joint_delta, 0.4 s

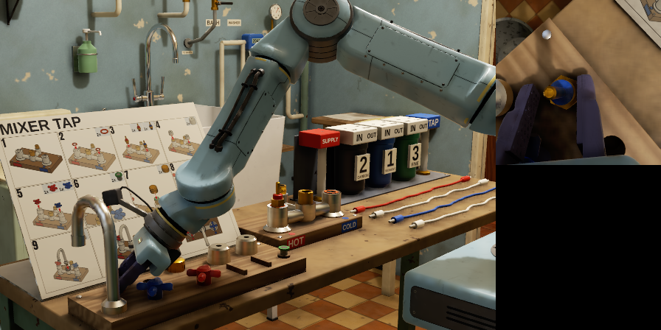R joints -19 61 36 100 -159 24 -66, 516 475 17, 38 60 -70, 84 -54 0, 35. Torso joints 536. Base. Camera -324 1041 399, 69 -69 -20, -71 -71 0

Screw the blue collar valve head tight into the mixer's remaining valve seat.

R500500500500499500500465 B500500500
